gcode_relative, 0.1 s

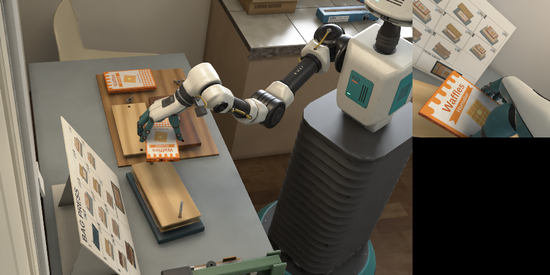R 693 -238 175, -1 0 -100, 84 -55 0, 92, tips 15 -6 125, 21 102 126, 4 100 126, -13 100 122, -28 98 106. Base. Camera 1468 654 1251, -55 -51 -67, -75 65 12

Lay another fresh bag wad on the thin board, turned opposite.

G91 G1 X8.9 Y18.6 Z-0.5 A0.0 B0.1 C3.7 S77.0
